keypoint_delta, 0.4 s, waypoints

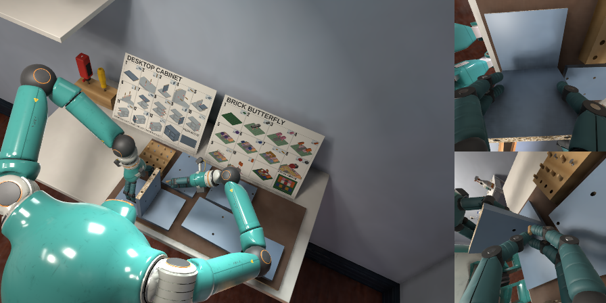R -43 1182 693, -84 52 14, 52 73 44, 0, tips 0 -8 145, 12 9 147, -12 4 145. L -149 1177 657, 22 97 -9, 50 -3 87, 88, tips 0 53 146, 12 -51 147, -12 -52 147. Base. Camera 1284, 11 80 58, 99 -13 0

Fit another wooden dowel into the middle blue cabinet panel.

R513545432487415554477423546t500504497i500492497m500499500 L500500500503499503498500496t500500499i500500500m500499500 B500500500
